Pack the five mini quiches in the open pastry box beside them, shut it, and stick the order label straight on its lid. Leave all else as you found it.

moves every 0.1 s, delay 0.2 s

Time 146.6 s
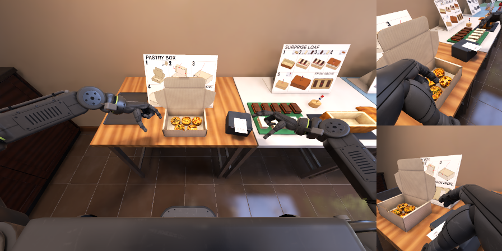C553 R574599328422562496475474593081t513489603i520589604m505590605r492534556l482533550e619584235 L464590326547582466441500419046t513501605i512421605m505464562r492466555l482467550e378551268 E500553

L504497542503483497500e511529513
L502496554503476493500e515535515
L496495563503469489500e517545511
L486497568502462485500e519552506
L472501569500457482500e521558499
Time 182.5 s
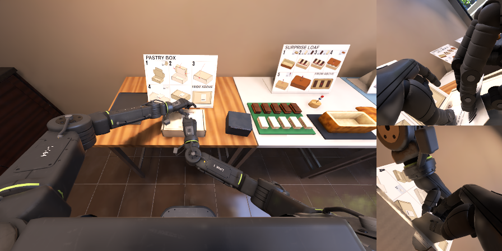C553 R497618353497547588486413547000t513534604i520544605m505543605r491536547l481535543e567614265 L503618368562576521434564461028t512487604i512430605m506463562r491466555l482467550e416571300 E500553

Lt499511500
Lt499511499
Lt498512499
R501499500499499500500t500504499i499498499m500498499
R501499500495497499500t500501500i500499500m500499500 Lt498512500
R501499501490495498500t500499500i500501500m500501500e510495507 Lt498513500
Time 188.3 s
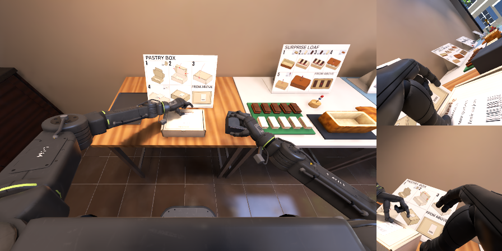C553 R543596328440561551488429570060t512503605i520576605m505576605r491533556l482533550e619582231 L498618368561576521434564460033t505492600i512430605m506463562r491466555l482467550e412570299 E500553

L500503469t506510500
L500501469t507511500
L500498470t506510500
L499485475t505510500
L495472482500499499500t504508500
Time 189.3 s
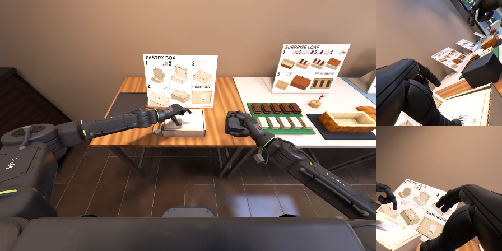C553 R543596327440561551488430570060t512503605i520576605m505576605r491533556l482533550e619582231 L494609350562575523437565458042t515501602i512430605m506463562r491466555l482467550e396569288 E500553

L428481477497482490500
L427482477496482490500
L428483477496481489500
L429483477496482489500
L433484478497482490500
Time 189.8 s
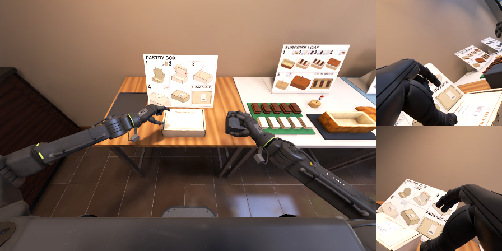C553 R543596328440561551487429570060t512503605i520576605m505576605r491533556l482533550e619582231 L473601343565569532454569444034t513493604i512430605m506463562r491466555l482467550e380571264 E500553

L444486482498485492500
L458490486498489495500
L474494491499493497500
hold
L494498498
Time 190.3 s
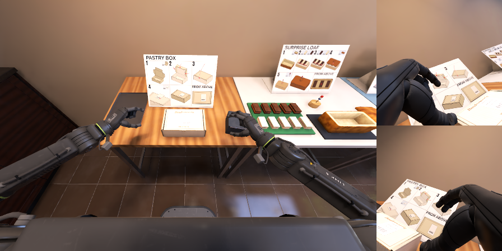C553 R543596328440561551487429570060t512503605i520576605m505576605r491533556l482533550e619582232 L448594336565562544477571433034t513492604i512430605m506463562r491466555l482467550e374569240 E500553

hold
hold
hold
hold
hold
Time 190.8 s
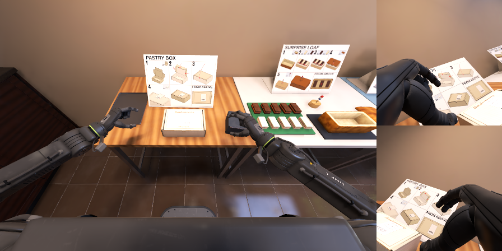C553 R543596328440561551487430570060t512503605i520576605m505576605r491533556l482533550e619582231 L443593335564561546482571432034t513492604i512430605m506463562r491466555l482467550e373568237 E500553

hold
hold
hold
hold
hold
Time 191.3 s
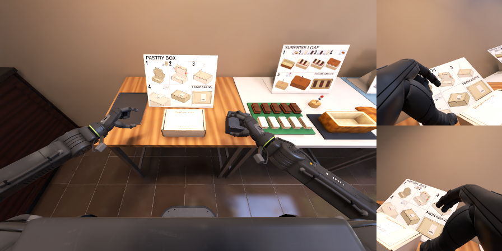C553 R543596328440561551487430570060t512503605i520576605m505576605r491533556l482533550e619582231 L443593335564561546482571432034t513492604i512430605m506463562r491466555l482467550e373568237 E500553

hold
hold
hold
hold
hold
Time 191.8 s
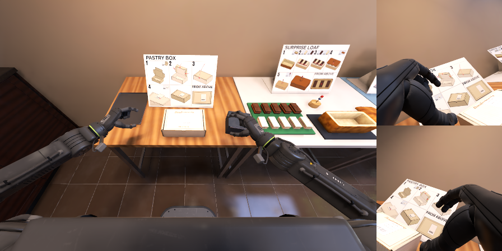C553 R543596328440561551487430570060t512503605i520576605m505576605r491533556l482533550e619582231 L443593335564561546482571432034t513492604i512430605m506463562r491466555l482467550e373568237 E500553

done
